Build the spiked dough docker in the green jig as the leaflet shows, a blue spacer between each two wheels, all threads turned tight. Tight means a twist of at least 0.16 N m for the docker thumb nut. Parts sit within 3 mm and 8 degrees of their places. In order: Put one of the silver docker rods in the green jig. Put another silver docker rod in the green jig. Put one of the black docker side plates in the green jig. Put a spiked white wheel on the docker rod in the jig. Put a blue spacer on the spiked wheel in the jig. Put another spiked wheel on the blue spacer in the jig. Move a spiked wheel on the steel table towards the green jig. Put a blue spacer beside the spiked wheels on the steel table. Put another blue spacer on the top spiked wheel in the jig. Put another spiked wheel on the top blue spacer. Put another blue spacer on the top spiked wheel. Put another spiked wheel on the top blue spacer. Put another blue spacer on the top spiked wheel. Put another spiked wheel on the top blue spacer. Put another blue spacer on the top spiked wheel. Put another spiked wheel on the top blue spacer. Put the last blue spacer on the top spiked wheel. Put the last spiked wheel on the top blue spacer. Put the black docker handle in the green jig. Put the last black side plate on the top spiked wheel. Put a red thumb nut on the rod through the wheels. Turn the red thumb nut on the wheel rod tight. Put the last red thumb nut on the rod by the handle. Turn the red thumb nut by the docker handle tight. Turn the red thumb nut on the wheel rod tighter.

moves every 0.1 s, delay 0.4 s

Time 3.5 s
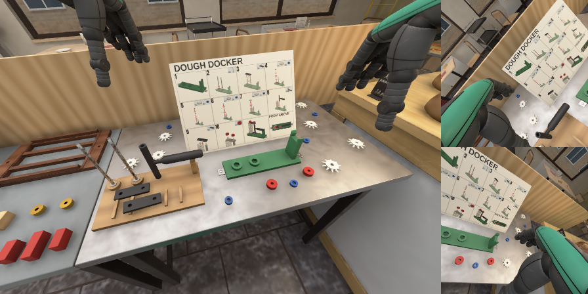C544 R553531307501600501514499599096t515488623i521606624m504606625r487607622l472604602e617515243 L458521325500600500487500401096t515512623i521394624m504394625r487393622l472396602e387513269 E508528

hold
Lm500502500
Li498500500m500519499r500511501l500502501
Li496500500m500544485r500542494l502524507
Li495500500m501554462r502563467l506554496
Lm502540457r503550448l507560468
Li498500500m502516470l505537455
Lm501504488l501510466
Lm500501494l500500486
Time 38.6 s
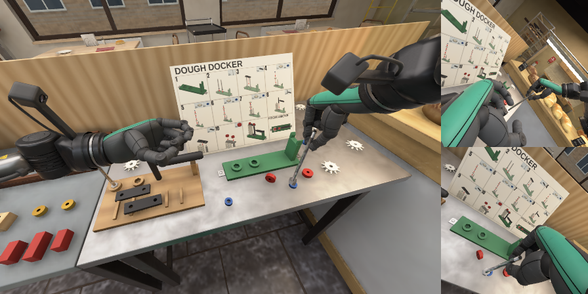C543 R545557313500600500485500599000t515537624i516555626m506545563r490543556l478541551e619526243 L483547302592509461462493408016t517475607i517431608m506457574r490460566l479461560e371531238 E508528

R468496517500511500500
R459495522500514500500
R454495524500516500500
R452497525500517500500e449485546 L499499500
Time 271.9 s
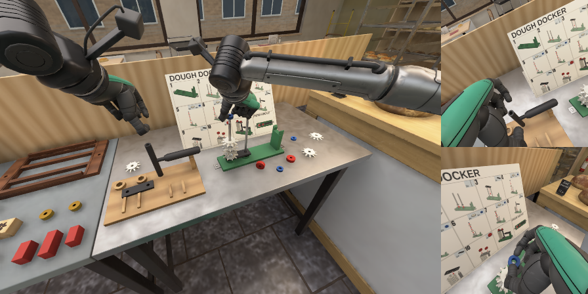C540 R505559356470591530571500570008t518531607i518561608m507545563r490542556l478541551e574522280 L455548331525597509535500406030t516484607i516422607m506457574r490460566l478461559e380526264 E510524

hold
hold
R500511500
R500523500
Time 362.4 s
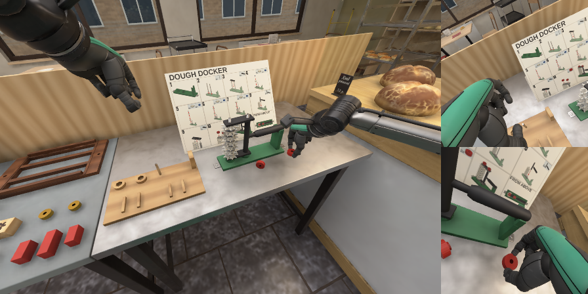C540 R557588354500600500501500600013t516527624i515567625m506544564r491541557l479540552e606539260 L455535331524597509535500407025t516481606i516425608m507456574r490460566l479460559e382521266 E510524

R474453500
R473453500
R470457500
R465462500
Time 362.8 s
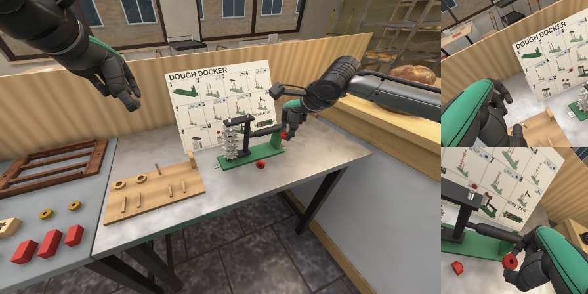C540 R546569354500600500501500600014t516527624i515567625m506545563r490542556l478541551e601532265 L455535331524597509535500407025t516481606i516425608m507456574r490460566l479460559e382521266 E510524

R458473500e469481516
R452483500500499499500
R451492500
R455499500500500500500
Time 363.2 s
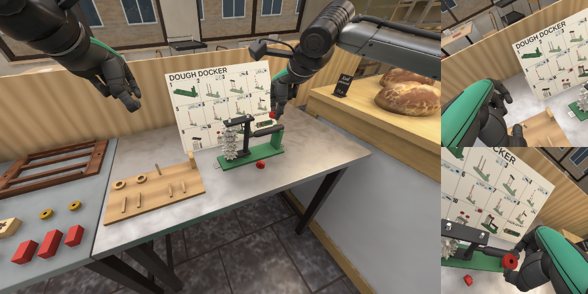C540 R533551355499600500501500600014t516527624i515567625m506545563r490543556l478542551e592524271 L455535331524597509535500407025t516481606i516425608m507456574r490460566l479460559e382521266 E510524

R467505501
R481510500
R492508500
hold
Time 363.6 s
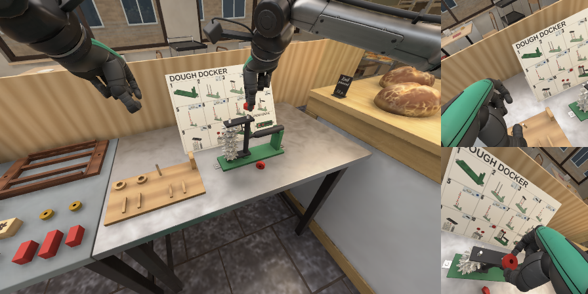C540 R514547355500600500500500600014t516527624i515567625m506545563r490543556l478542551e578520278 L455535331524597509536500407025t516481606i516425608m507456574r490460566l479460559e382521266 E510524

hold
hold
R500501499t500507498
R498502499
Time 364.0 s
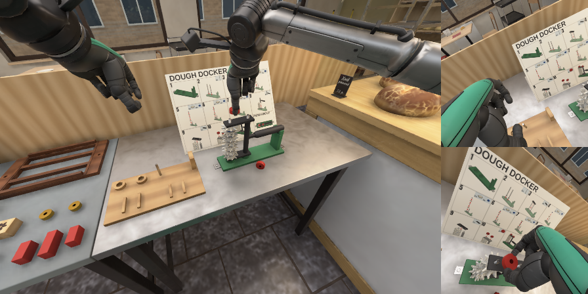C540 R508550355500600500500500600014t516527624i515567625m506545563r490543556l478542551e574521279 L455535331524597509535500406025t516481606i516425608m507456574r490460566l479460559e382521266 E510524

R496503500
R495503500
R495504499
R496504499
R496504499
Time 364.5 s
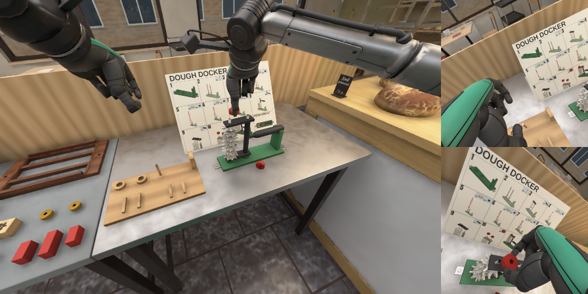C540 R507551355500600500500500600014t515527624i515567625m506545563r490543556l478542551e574521279 L455535331524597509535500406025t516481606i516425608m507456574r490460566l479460559e382521266 E510524

R496503499
R497502499
hold
R500501500
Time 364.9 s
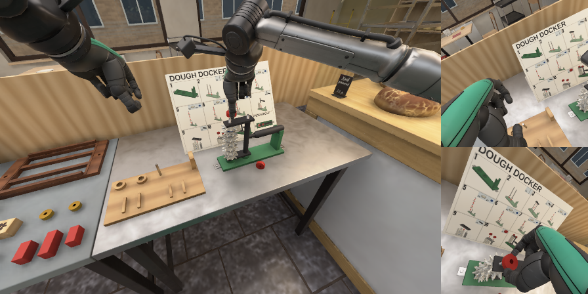C540 R506553355500600500500500600014t515527624i515567625m506545563r490543556l478542551e573522280 L455535331524597509535500407025t516481606i516425608m507456574r490460566l479460559e382521266 E510524

R500502500
R500503500e500498500
R500503500
R500503500
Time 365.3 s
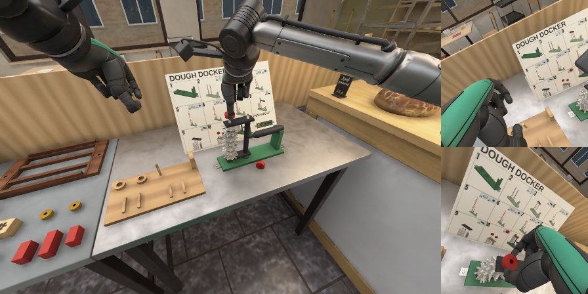C540 R505554355500600500500500600014t515527624i515567625m506545563r490543556l478542551e572522280 L455535331524597509535500406025t516481606i516425608m507456574r490460566l479460559e382521266 E510524

R500503500
R500504499
R500503499
R500499500
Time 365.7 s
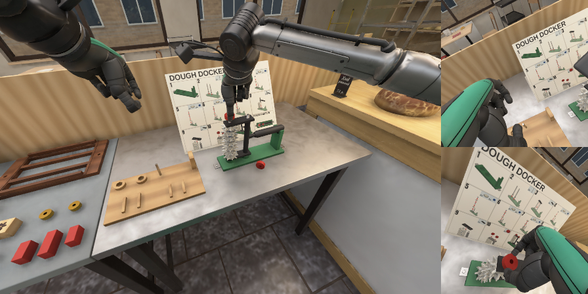C540 R505555355500600500500500600014t515527624i515567625m506545563r490543556l478542551e572522280 L455535331524597509535500406025t516481606i516425608m507456574r490460566l479460559e382521266 E510524

R500499500
hold
hold
hold
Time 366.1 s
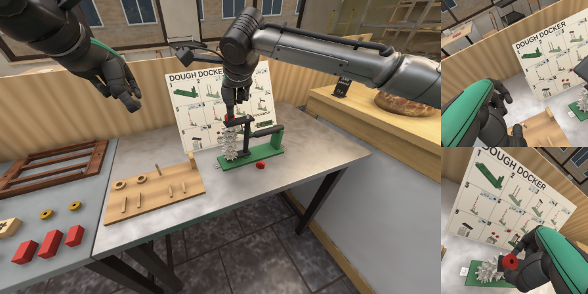C540 R505556355500600500500500600014t515527624i515567625m506545563r490543556l478542551e573522280 L455535331524597509535500406025t516481606i516425608m507456574r490460566l479460559e382521266 E510524

hold
Rt500510498i501490498
Rt500503499i500497499m500500501r500500501l500500501
Rt500495500i500505500m500500502r500499502l500499502
Rt498495500i503505500m500500503r500499502
Rt492498500i508502500m500500503r500499502l501499502
Rt486503500i514497500r500500502
Rt484507500i514493500m500500502r500500502
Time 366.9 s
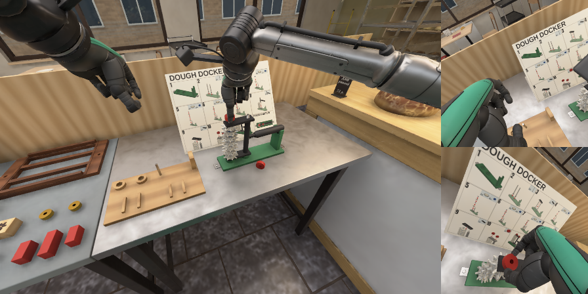C540 R505556355500600500500500600016t515526624i515568625m506545564r490543557l478542552e573522280 L455535331524597509535500406025t516481606i516425608m507456574r490460566l479460559e382521266 E510524

Rt490508500i509492500l500500501
Rt499509500i502491499r500500501l500500501
Rt506511499i496490498m500500501r500500501
Rt509510499i494490498
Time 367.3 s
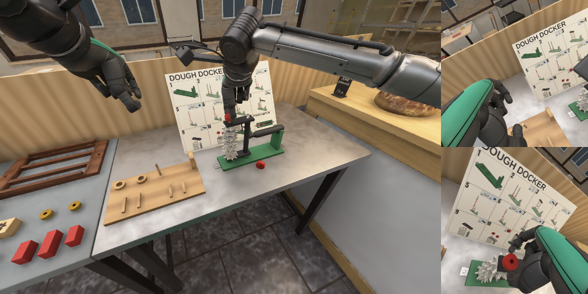C540 R505556355500600500500500600015t501526624i529567625m506545567r490542559l479541554e573522280 L455535331524597509535500406025t516481606i516425608m507456574r490460566l479460559e382521266 E510524

Rt508506500i494493498l500500501
Rt508504500i494494498m500500501r500500501
Rt509504499i494494497
Rt511505498i494494497
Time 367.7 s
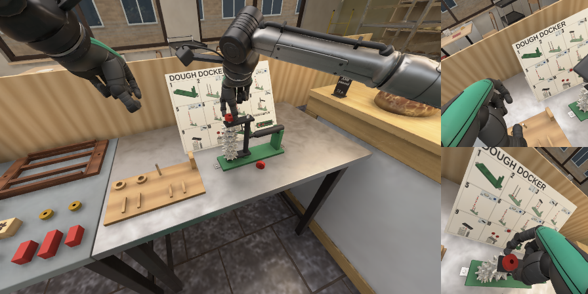C540 R505556355500600500500500600003t500535624i531560625m506545568r490542561l478541554e573522280 L455535331524597509535500406025t516481606i516425608m507456574r490460566l479460559e382521266 E510524

Rt512506498i493494497
Rt512507498i492494498
Rt512508498i493493498
Rt510510497i495492497
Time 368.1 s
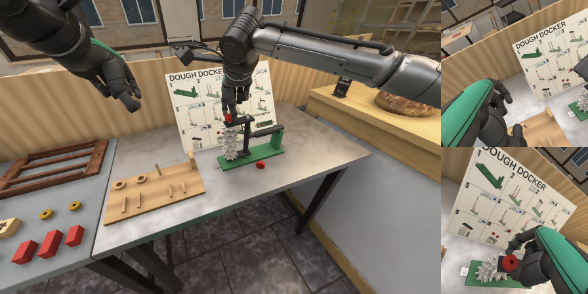C540 R505556355500600500500500600008t503531624i526562625m506545569r490542561l478541555e573522280 L455535331524597509535500406025t516481606i516425608m507456574r490460566l479460559e382521266 E510524

Rt508511497i497491498
Rt503499499i498502500
Rt502496500i499504500
Rt500495500i499504500
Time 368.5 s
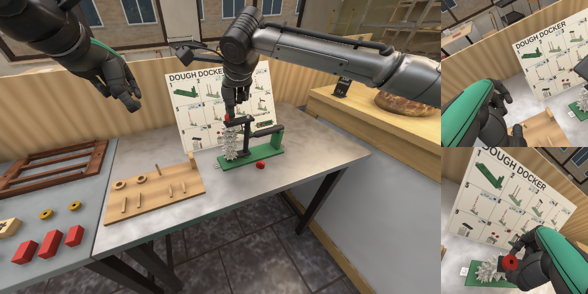C540 R505556355500600500500500600014t514527624i517566625m506545569r490542561l478541555e573522280 L455535331524597509535500406025t516481606i516425608m507456574r490460566l479460559e382521266 E510524

Rt494497500i504503500
Rt487501500i512499500
Rt482506500i516494500
Rt485508500i513492500m500500501
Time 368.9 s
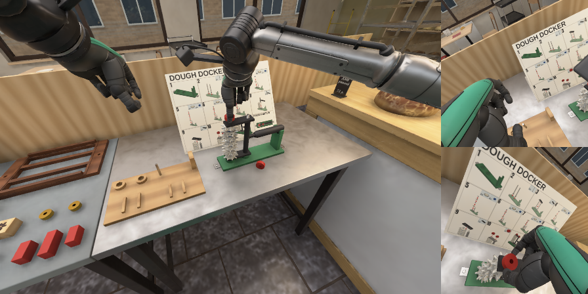C540 R505556355500600500500500600019t517524624i515570625m506545569r490542561l478541555e573522280 L455535331524597509535500406025t516481606i516425608m507456574r490460566l479460559e382521266 E510524

Rt494509499i505492499
Rt504510499i498491498
Rt508511499i494489497
Rt509506500i495492498
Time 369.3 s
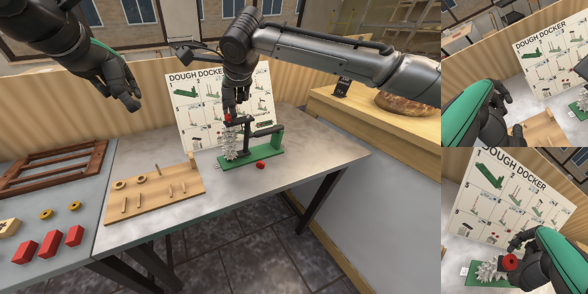C540 R505556355500600500500500600013t499527624i531566626m506545569r490542561l478541555e573522280 L455535331524597509535500406025t516481606i516425608m507456574r490460566l479460559e382521266 E510524

Ri495493498
Rt509505499i494494498
Rt510505499i493494498
Rt511505498i493495497
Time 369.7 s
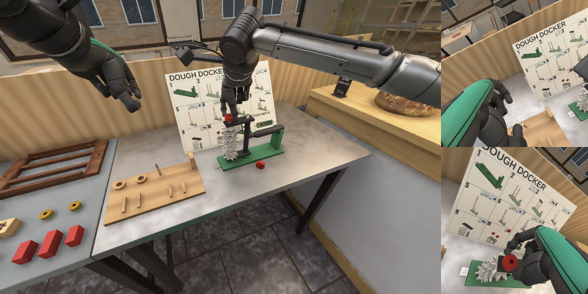C540 R505556355500600500500500600003t500534624i530560625m506545570r490542561l478541555e573522280 L455535331524597509535500406025t516481606i516425608m507456574r490460566l479460559e382521266 E510524

Rt512506498i493494497
Rt512508497i493493497
Rt511509498i493492498
Rt509510497
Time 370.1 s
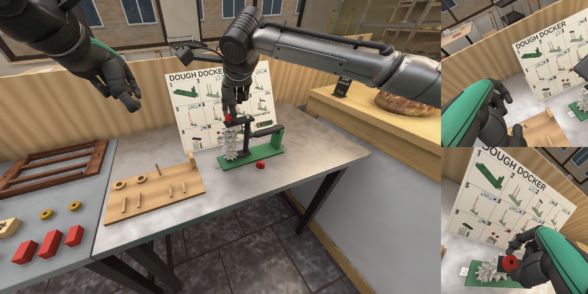C540 R505555355500600500500500600009t504530624i525563625m506545570r490542561l478541555e573522280 L455535331524597509535500406025t516481606i516425608m507456574r490460566l479460559e382521266 E510524

Rt504500500i497501500
Rt502497500i499503500
Rt501496500i499505500
R500500499t498497500i502503500
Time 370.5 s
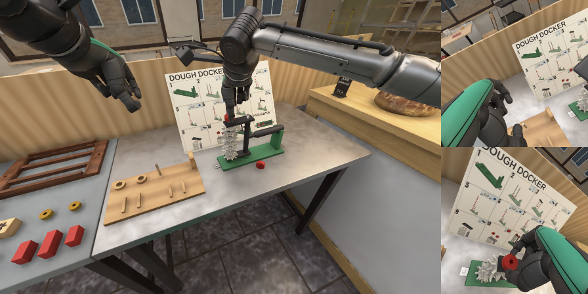C540 R505556355500600500500500600014t515527624i515566625m506545570r490542561l478541555e573522280 L455535331524597509535500406025t516481606i516425608m507456574r490460566l479460559e382521266 E510524

Rt490499500i509501500
Rt484504500i515496500
Rt483508500i515492500
Rt491509499i509491499
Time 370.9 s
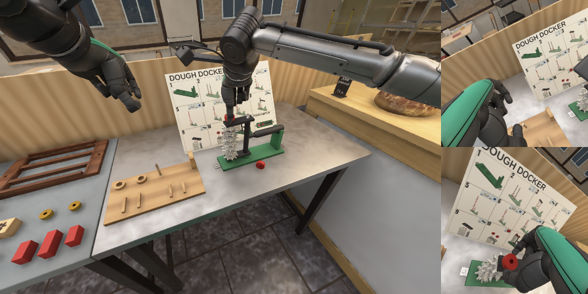C540 R505556355500600500500500600020t516523624i515571625m506545570r490542561l478541555e573522280 L455535331524597509535500406025t516481606i516425608m507456574r490460566l479460559e382521266 E510524

Rt500510499i500491498
Rt507510499i495490498
Rt508509499i494490498
Rt508505500i495493499
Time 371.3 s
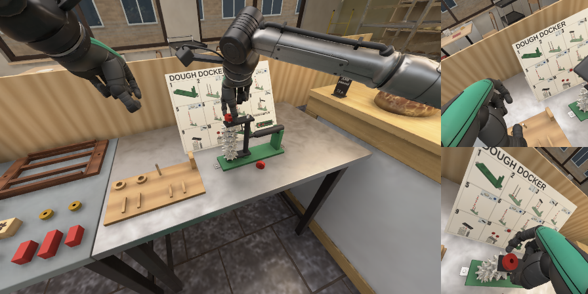C540 R505556355500600500500500600010t497530624i532564625m506545570r490542561l478541555e573522280 L455535331524597509535500406025t516481606i516425608m507456574r490460566l479460559e382521266 E510524

Rt509504500i495494498
Rt510504499i494494497
Rt511505498i493495497
Rt512506498i492494497
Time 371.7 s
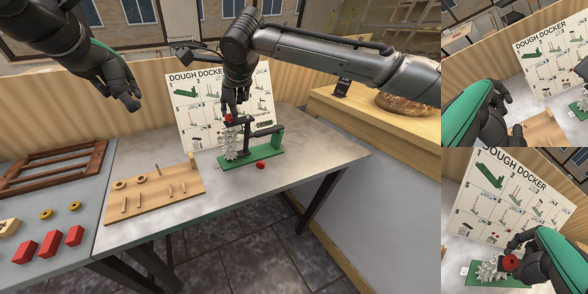C540 R505556355500600500500500600003t500534624i530560625m506545570r490542561l478541555e573522280 L455535331524597509535500406025t516481606i516425608m507456574r490460566l479460559e382521266 E510524

Rt512507498i492494498
Rt511508497i493492497
Rt510510497
hold
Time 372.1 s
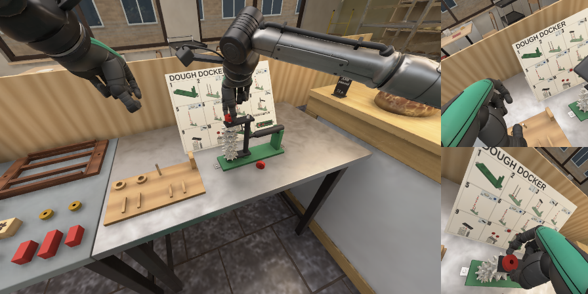C540 R505556355500600500500500600010t506529624i524564625m506545570r490542561l478541555e573522280 L455535331524597509535500406025t516481606i516425608m507456574r490460566l479460559e382521266 E510524

R500499500t503499500i498502500
Rt501496500i498505500
Rt499496500i499505500
Rt493498500i506502500
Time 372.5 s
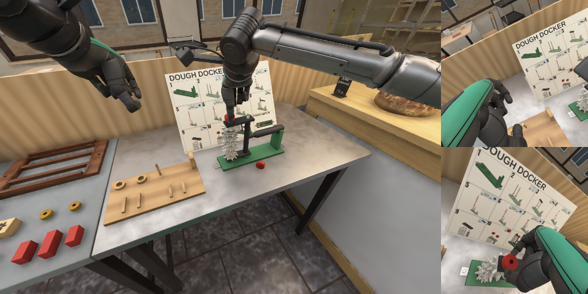C540 R505556355500600500500500600014t516527624i516566625m506545570r490542561l478541555e573523280 L455535331524597509535500406025t516481606i516425608m507456574r490460566l479460559e382521266 E510524

Rt486502500i513498500
Rt483507500i516493500
Rt488509500i512492500
Rt497509499i504492499
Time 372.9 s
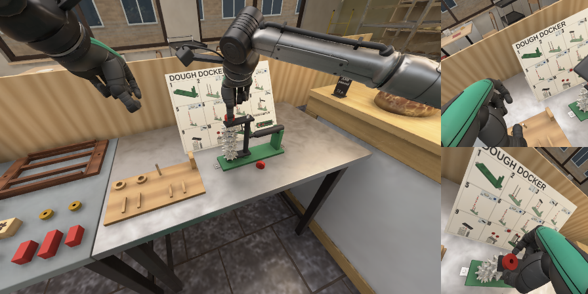C540 R505556355500600500500500600020t514523624i516571625m506545570r490542561l478541555e573522280 L455535331524597509535500406025t516481606i516425608m507456574r490460566l479460559e382521266 E510524

Rt504510499i496490498
Rt508510499i494490498
Rt508505500
Rt509505500i495494498
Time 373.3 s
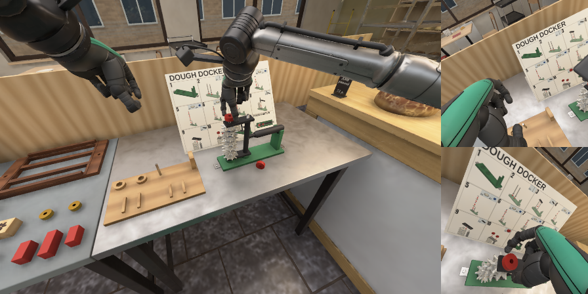C540 R505556355500600500500500600007t498532624i533563625m506545570r490542561l478541555e573522280 L455535331524597509535500406025t516481606i516425608m507456574r490460566l479460559e382521266 E510524

Rt509504499i494494497
Rt510505498i493494497
Rt511505498i492494497
Rt512506498i492494497
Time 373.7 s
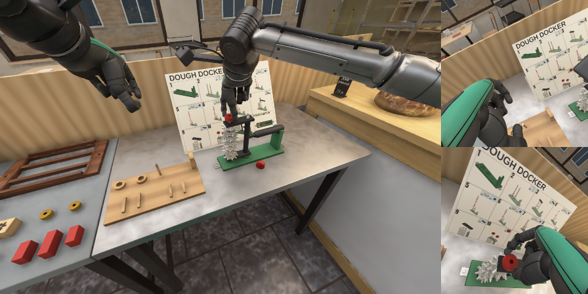C540 R505556355500600500500500600004t501533624i530560625m506545570r490542561l478541555e573522280 L455535331524597509535500406025t516481606i516425608m507456574r490460566l479460559e382521266 E510524

Rt512508498i493493498
Rt510509498i494492498
Rt509510497
Rt504499500i498501500
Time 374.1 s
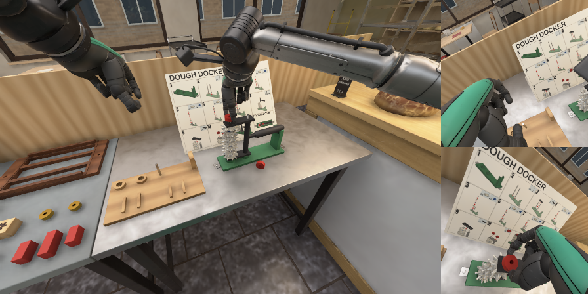C540 R505556355500600500500500600012t508528624i522565625m506545570r490542561l478541555e573522280 L455535331524597509535500406025t516481606i516425608m507456574r490460566l479460559e382521266 E510524

Rt502496500i499504500
Rt500496500i499505500
R500500499t496497500i503503500
Rt488500500i510499500
